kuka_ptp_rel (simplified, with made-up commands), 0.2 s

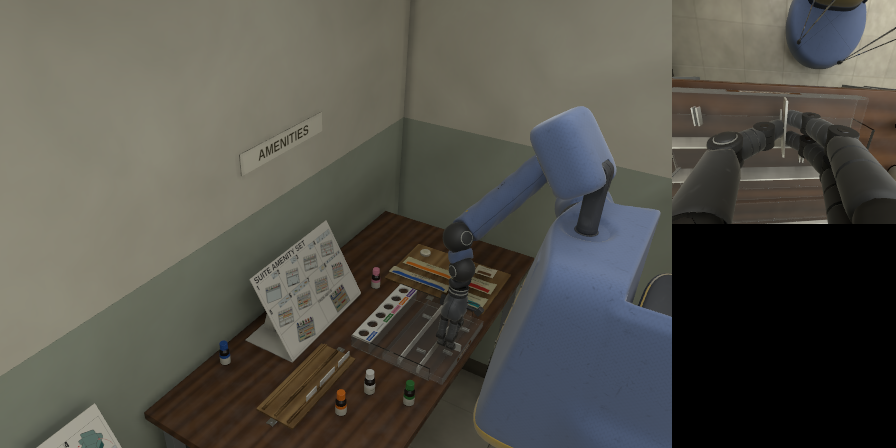R joints 80 70 -114 136 -63 -24 61, 413 -341 54, 1 8 -100, 1 100 8, 0, tips 0 -10 176, 15 9 178, -15 10 178. Torso joints 871. Base. Camera -95 1083 1365, 47 -72 -52, -84 -55 0

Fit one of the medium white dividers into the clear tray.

PTP_REL {A1 -0.19, A2 -0.27, A3 0.02, A4 -0.29, A5 0.17, A6 -0.06, A7 -0.06}
